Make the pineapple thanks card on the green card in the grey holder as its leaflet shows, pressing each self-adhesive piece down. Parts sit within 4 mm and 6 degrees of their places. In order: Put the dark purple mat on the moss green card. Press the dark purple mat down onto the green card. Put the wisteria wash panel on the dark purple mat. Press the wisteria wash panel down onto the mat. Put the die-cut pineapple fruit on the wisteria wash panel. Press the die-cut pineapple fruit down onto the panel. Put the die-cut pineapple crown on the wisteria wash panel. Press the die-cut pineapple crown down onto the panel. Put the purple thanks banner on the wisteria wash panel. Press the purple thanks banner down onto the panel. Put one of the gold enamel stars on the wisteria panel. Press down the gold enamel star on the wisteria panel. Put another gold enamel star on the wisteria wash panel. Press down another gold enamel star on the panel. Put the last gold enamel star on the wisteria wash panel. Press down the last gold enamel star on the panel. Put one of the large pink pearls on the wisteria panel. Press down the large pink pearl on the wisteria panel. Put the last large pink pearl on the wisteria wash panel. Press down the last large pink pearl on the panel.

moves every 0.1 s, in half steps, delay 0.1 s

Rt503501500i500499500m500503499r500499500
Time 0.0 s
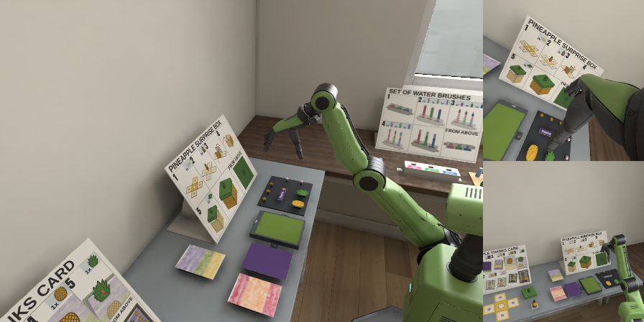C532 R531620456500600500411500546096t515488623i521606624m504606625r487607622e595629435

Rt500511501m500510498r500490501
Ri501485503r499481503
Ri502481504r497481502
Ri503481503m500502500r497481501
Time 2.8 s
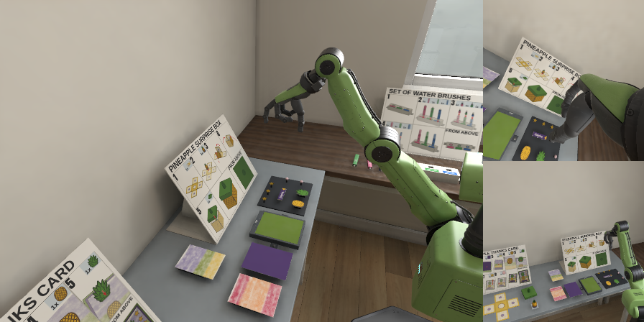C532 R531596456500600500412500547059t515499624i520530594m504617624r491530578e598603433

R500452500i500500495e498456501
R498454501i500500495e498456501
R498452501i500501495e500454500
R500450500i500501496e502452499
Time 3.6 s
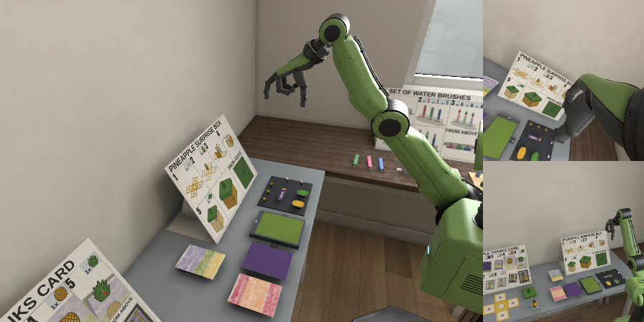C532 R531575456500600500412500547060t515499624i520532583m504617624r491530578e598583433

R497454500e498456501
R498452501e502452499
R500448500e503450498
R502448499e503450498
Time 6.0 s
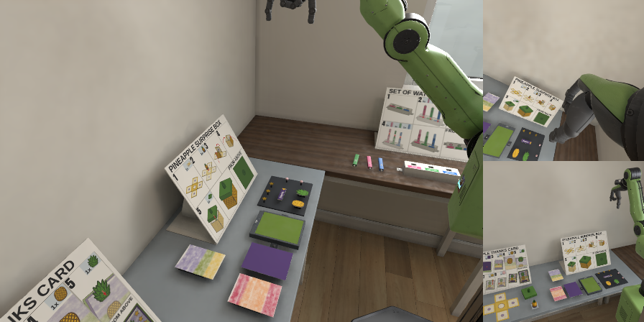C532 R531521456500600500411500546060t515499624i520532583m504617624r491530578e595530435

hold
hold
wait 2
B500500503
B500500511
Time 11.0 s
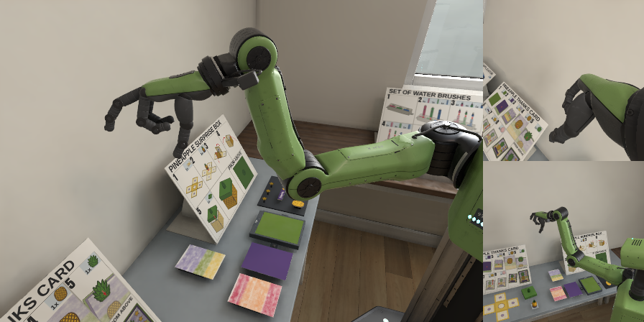C532 R460556358459589480409458497060t515499624i520532583m504617624r491530578e530590380

R490572581508518513500
R495572583511518512500
R502570581513516513500
R509570581516516514500
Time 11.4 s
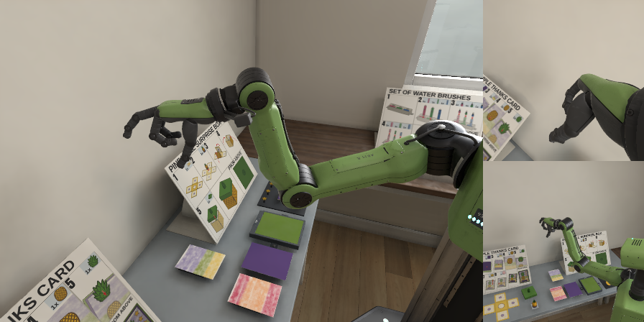C532 R457571375449586491414449506060t515499624i520532583m504617624r491530578e531608394

R517570582521514513500
R524568580525512515500
R529562571525508513500
R521540543518504508500
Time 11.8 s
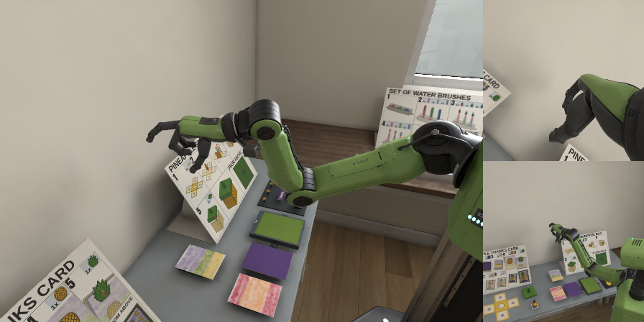C532 R461587394439579511421439505060t515499624i520532583m504617624r491530578e538624413

R508514515
hold
R499500497
hold
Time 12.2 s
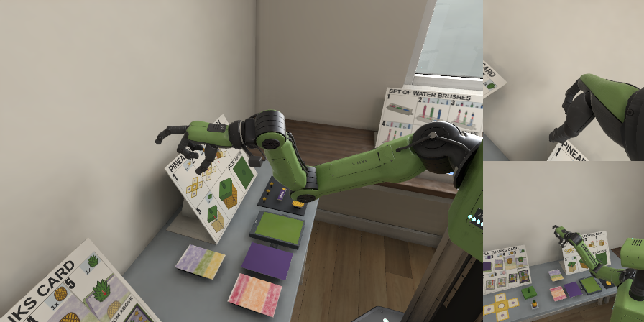C532 R462590398438577516423437503060t515499624i520532583m504617624r491530578e543628422

hold
R518524523513500504500
R537550542529500508500
R548558546537496508500
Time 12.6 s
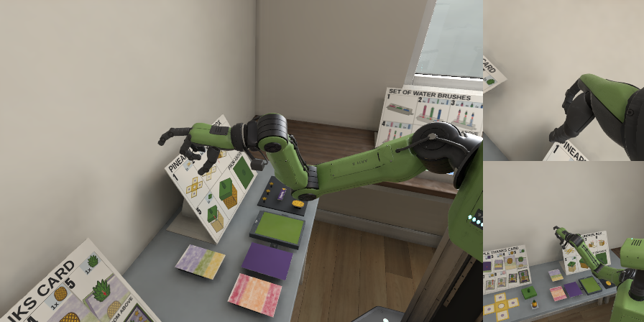C532 R464594401436574521424435499060t515499624i520532583m504617624r491530578e544629425

R547552535535492508500
R545550517535488503500
R544550506535484501500
R545550498532482498500
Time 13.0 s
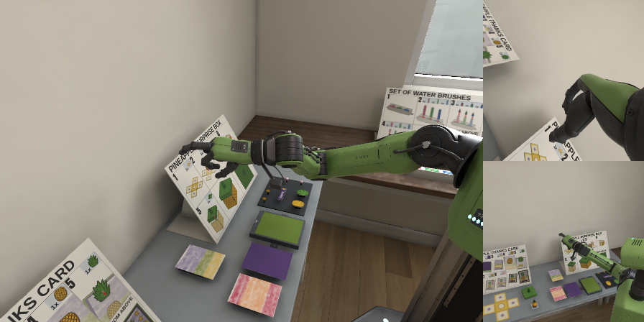C532 R474604408431564534428435477060t515499624i520532583m504617624r491530578e559629448

R544552494531480496500
R542554487530478491500
R542558482529478489500
R544560481527478488500
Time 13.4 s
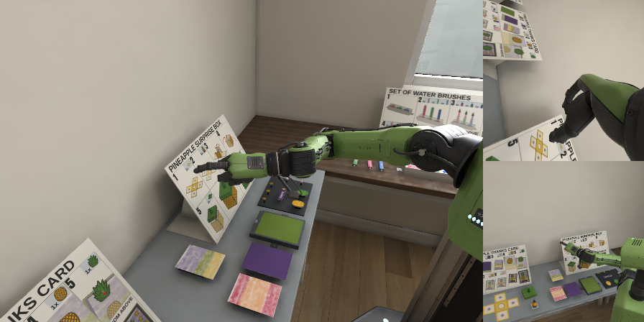C532 R482612407428559538431444455060t515499624i520532583m504617624r491530578e568618463

R546562482526476485500
R549562480525474483500
R549564480523474482500
R549564479522476480500
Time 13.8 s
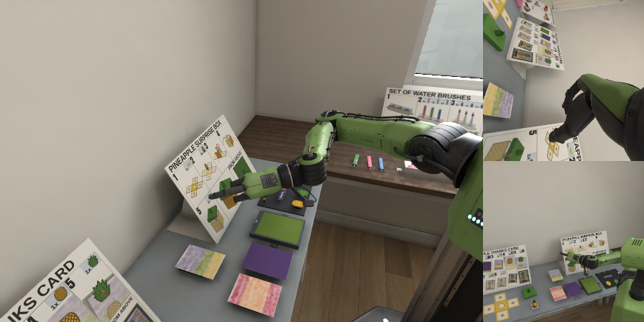C532 R492626403427558536437464432060t515499624i520532583m504617624r491530578e571605470

R551566481520476479500
R553566482520476477500
R554566482518476477500
R556564485519478475500
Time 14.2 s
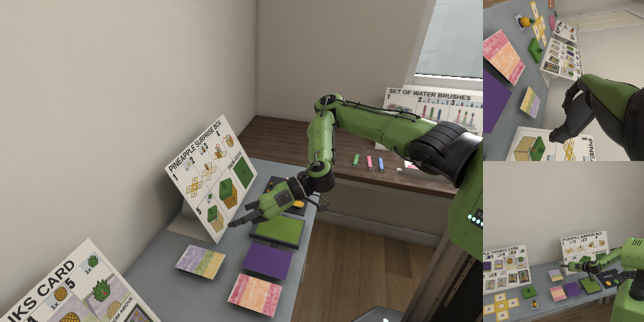C532 R503639398430564533446484417060t515499624i520532583m504617624r491530578e569592471

R558564486517478474500
R553556488514480477500
R545546492511484480500
R533532496509490486500
